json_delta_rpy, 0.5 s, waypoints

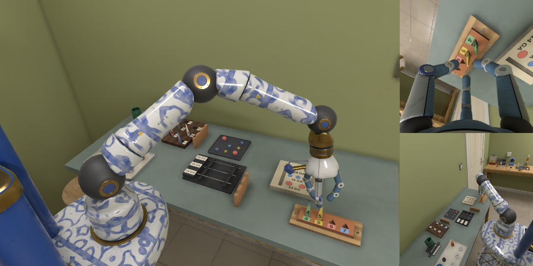R 411 -470 922, -11 -15 -98, 99 3 -12, 32, tips 0 -24 147, 21 12 146, -21 12 146. Base. Camera -256 -523 1589, 69 47 -56, 51 -86 -10

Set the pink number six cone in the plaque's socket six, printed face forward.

{"arm": {"position": {"x": 49.6, "y": 175.8, "z": 19.6}, "rotation": {"roll": 2.1, "pitch": -1.4, "yaw": 15.2}, "grip": 0.24, "thumb": {"thumb_x": 0.0, "thumb_y": -0.1, "thumb_z": 0.0}, "index": {"index_x": 0.3, "index_y": 0.1, "index_z": 0.0}, "middle": {"middle_x": -0.7, "middle_y": 0.5, "middle_z": 0.0}}, "base": {"forward": -0.1, "left": 0.1, "turn_left": 0.0}}
